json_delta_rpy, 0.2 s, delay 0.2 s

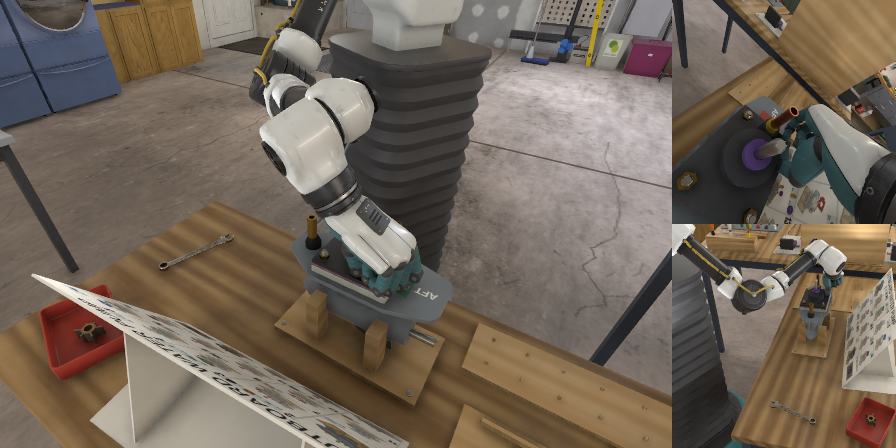R 500 -412 191, 0 0 -100, 80 60 0, 1, tips 17 36 106, 20 59 108, 7 43 70, -10 40 63, -21 39 57. Base. Camera 780 -631 562, -70 38 -61, 47 88 1

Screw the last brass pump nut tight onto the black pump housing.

{"arm": {"position": {"x": 0.8, "y": 0.6, "z": -0.4}, "rotation": {"roll": -0.1, "pitch": 0.2, "yaw": 18.1}, "grip": 0.06}}
